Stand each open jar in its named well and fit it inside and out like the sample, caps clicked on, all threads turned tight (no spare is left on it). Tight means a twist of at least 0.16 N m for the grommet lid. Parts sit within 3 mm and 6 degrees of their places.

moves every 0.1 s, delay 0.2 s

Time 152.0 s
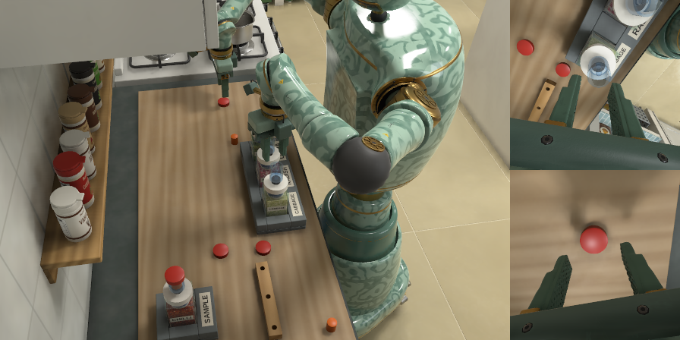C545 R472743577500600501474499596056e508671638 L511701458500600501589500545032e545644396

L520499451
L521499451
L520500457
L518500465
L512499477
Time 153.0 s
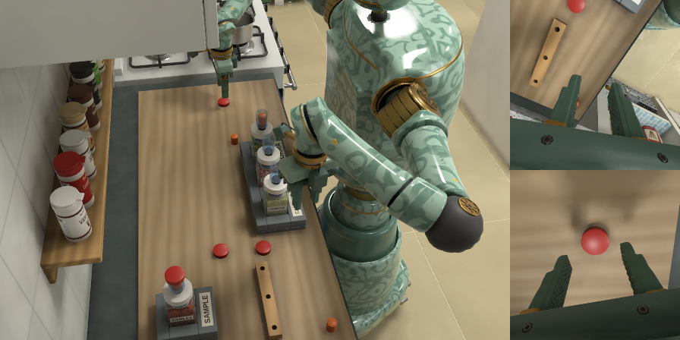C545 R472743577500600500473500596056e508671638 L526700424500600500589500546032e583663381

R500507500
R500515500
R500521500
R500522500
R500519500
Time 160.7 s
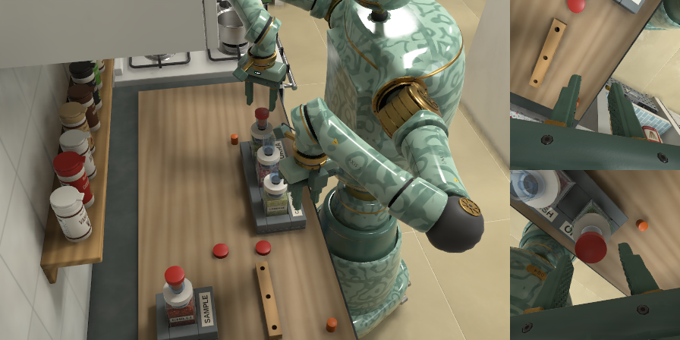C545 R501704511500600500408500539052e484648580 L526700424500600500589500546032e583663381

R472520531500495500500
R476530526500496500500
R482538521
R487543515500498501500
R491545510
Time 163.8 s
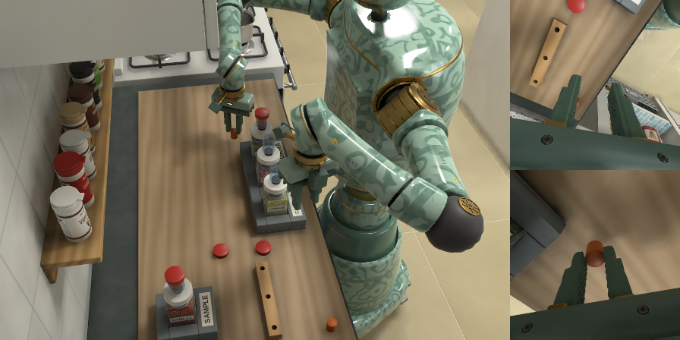C545 R483744530500600500405500530021e484670600 L526700424500600500589500546032e583663381

R505449491
R507451487501499500500
R509452483
R512456477500499500500
R515460471500499500500
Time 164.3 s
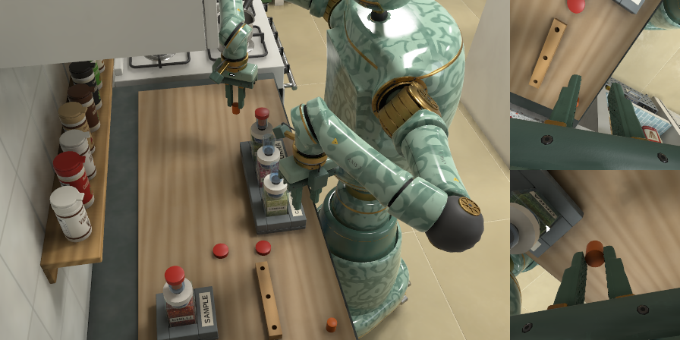C545 R485715525500600500405499530021e485655598 L526700424500600500589500546032e583663381

R518466466500499500500
R520473461500498500500
R521482457
R523489455499498500500
R523498455499498500500
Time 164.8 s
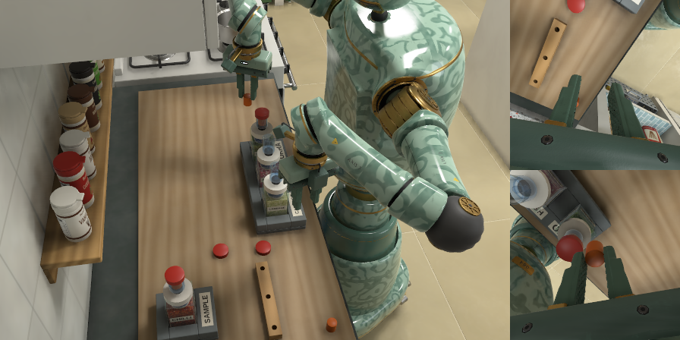C545 R495697508500600501404499527021e486643582 L526700424500600500589500546032e583663381

R523505455499498500500
R518512464
R513517475499499500500
R506513488
R502505496
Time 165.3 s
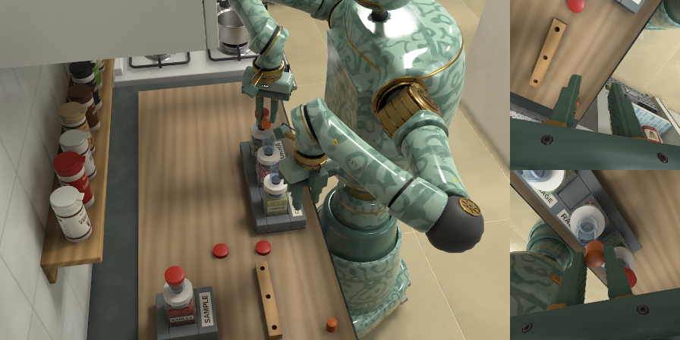C545 R507699486500600501403499525021e489642558 L526700424500600500589500546032e583663381

hold
hold
R500504501
R500509501
R500514501
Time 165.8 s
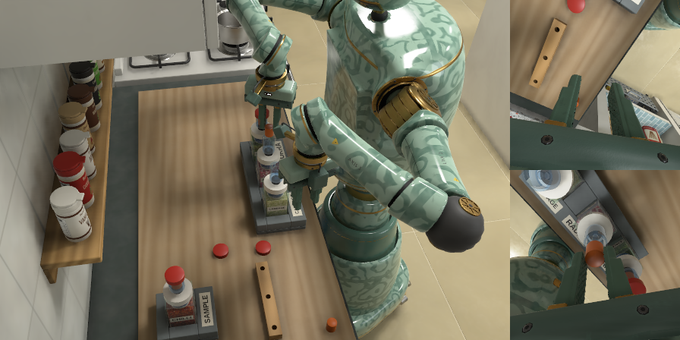C545 R508701484500600500403500524021e489644554 L526700424500600500589500546032e583663381

R500516500
R500514500
R501509500
hold
hold
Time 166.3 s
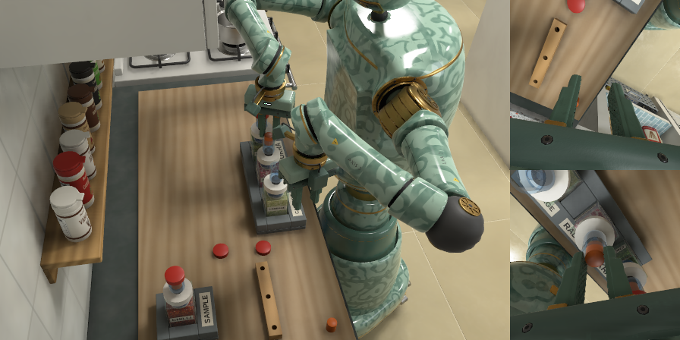C545 R507708484500600500403500524021e488648554 L526700424500600500589500546032e583663381

hold
R500500501500500500511 L500500500500500500510
hold
R500500500
hold
R499494506 L503505495500499500500
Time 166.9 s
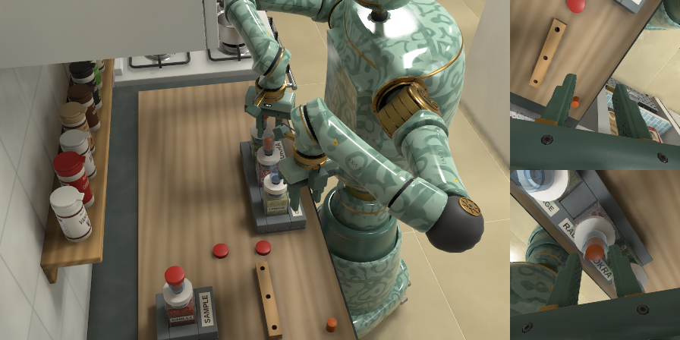C545 R508709484500600500403500524032e488649554 L526700424500600500589500546042e583663381

R495486516 L507516484500497500500
R491483529 L510525474500496500500
R488487543 L512532468500495500500
R486493551 L513535466500494500500
R486495555 L513535465500493500500
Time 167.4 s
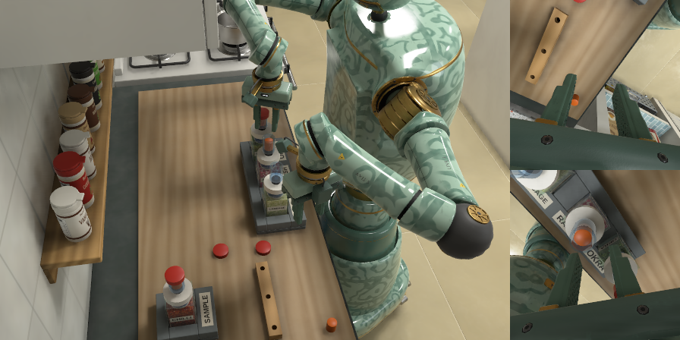C545 R505705491500600500403500524032e487646561 L529706418500600500587500549042e590668381

R488496555 L513535464499493500500e530522509
R490497555 L513536464499494500500e527522510
R491498555 L513535464499494500500e522523511
R492497557 L513535464499494500500
R494498558 L512533467500494500500
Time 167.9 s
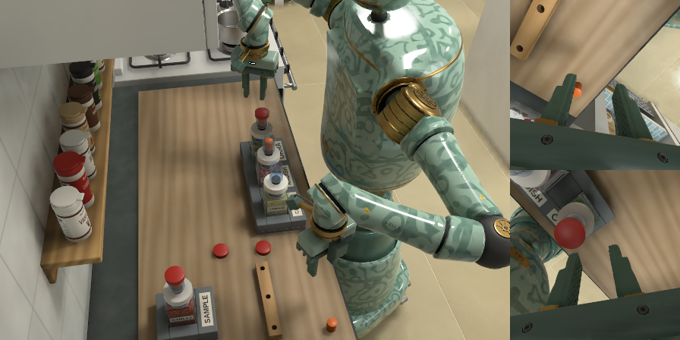C545 R497702519500600499403500524032e486645591 L536726399500600501581500559042e607681386

R496498557 L509527473500495500500
R497499556 L506517482499497500500
R499499556 L503507492
R501498557
R502498557
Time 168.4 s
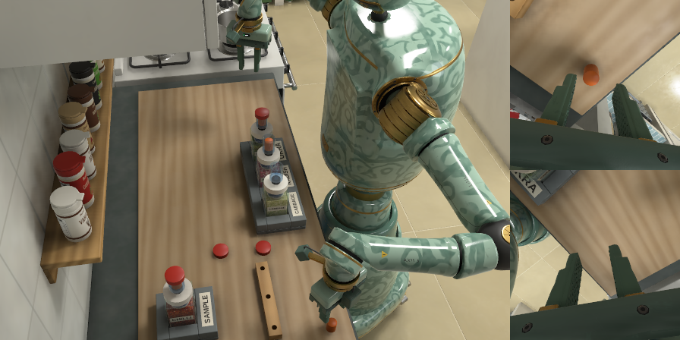C545 R493701548500600499403500524032e498647621 L542741383500600501575499566042e614688390

R503499556
R505499556
R506500552502500500500
R506500543
R504499529
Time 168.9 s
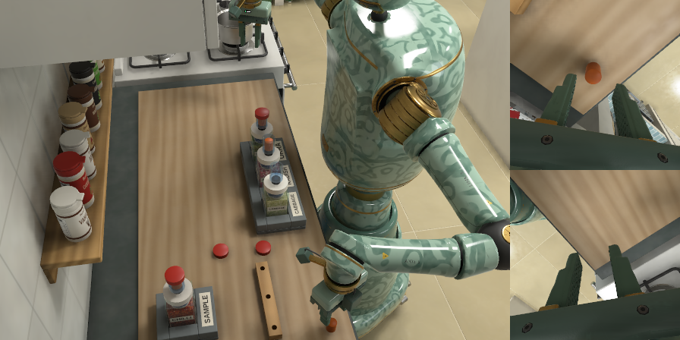C545 R494700578500600499403500524032e521656645 L542741383500600500575500566042e614688391

R502499513501500500500
R500500503
hold
hold
L500509499
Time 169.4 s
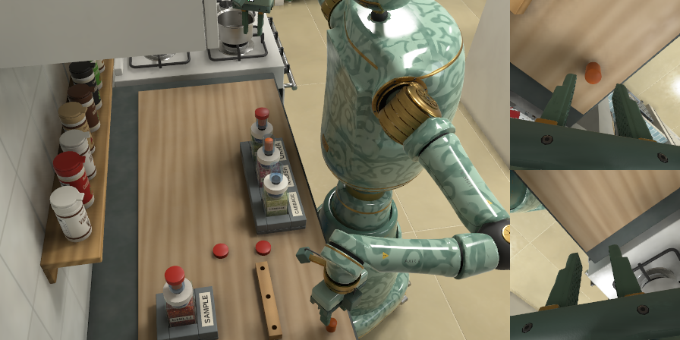C545 R495700591500600499403500524032e532663651 L542741383500600500575500566042e614688391

L500518497e500497499
L500519498e500493498
L501515499e499493498
L501509500e500496499
hold
